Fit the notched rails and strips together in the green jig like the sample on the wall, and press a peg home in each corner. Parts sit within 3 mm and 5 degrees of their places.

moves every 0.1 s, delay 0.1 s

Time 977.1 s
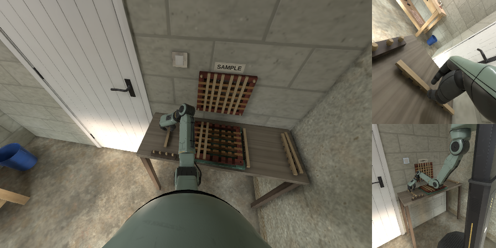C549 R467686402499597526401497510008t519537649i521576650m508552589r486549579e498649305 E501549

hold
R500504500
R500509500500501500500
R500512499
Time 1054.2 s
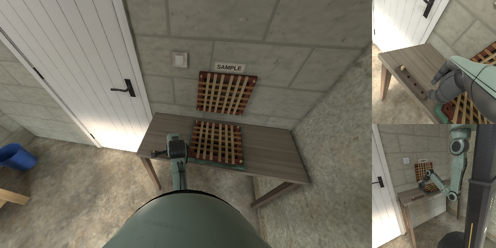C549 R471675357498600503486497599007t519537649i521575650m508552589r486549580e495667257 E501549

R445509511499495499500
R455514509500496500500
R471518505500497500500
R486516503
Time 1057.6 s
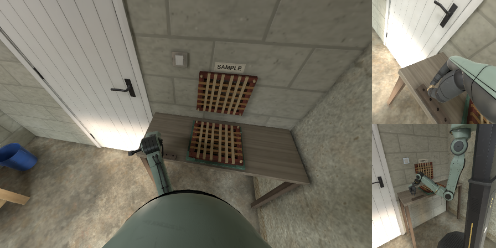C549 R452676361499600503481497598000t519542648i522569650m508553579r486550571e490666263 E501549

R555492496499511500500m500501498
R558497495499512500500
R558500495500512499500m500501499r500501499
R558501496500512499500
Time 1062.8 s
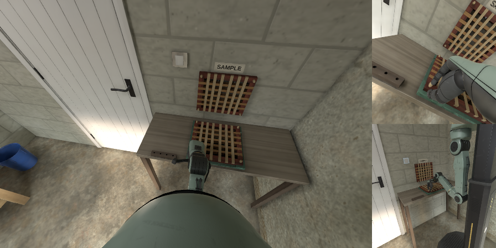C549 R504681352490598517519485597007t519537649i521574650m508552590r486548580e495667236 E501549

R499515499i499501500
R499514499i499501500
R499514499
R499514499
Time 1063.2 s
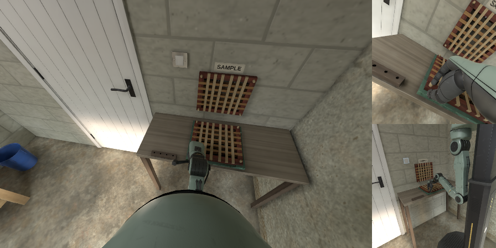C549 R504683352490598518519484597007t519537649i521575650m508552590r486548580e495667235 E501549

hold
Ri499502501
hold
Rt500498500i499504501
R499511499t500495500i499508501
R499506498t500491500i498513501
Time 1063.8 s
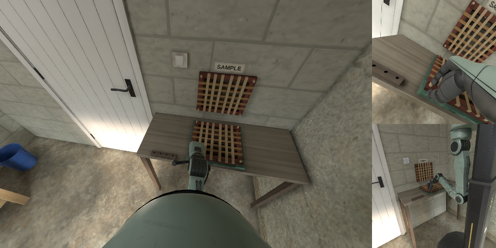C549 R504683352490598519519483597008t519537649i521575650m508552590r486548580e495667234 E501549

R499501499t500489500i497517501
R500497500497499500500t500489500i498521500
R500490499498499499500t500490500i499519499
R499484497498500498500i500504499
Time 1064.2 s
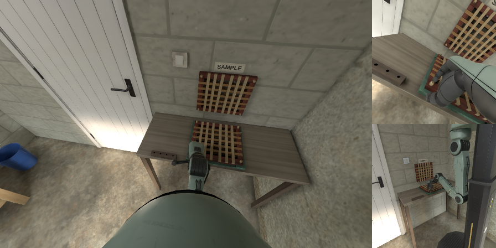C549 R504682350490598515519487597030t519524649i519595650m508552590r486548580e495667235 E501549

R498475495497500498500i501496500
R498466493495500497500
R498459491494500495500
R497457490494500495500
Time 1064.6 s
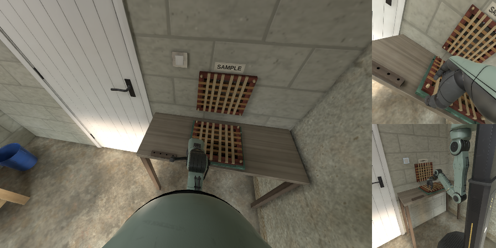C549 R504669348495599511518490598035t519519649i519594650m508552590r486548580e497668245 E501549

R497462491494500496500
R499474495495499497500
R500487498
hold
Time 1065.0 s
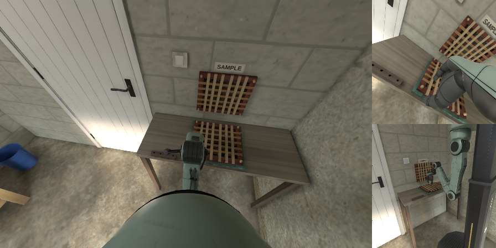C549 R503656344500600505517495598034t519519649i520593650m508552590r486548580e498667258 E501549

hold
hold
hold
hold
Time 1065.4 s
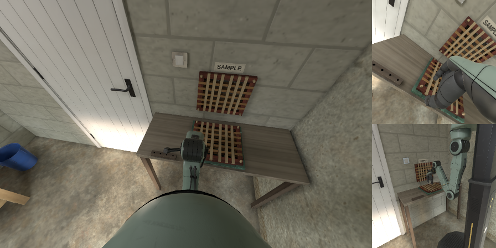C549 R503655344500600504517496598034t519519649i520593650m508552590r486548580e498667259 E501549

hold
hold
hold
hold
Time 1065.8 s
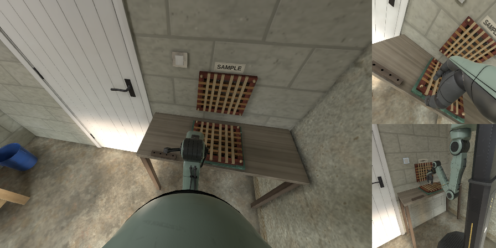C549 R503655344500600504517496598034t519519649i519593650m508552590r486548580e498667259 E501549

hold
hold
hold
hold
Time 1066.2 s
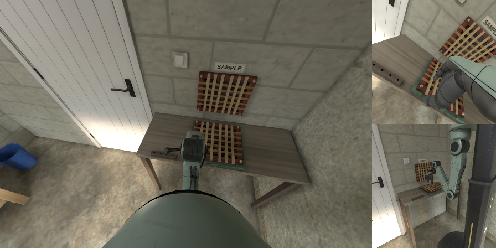C549 R503655344500600504517496598034t519519649i520593650m508552590r486548580e498667259 E501549

done
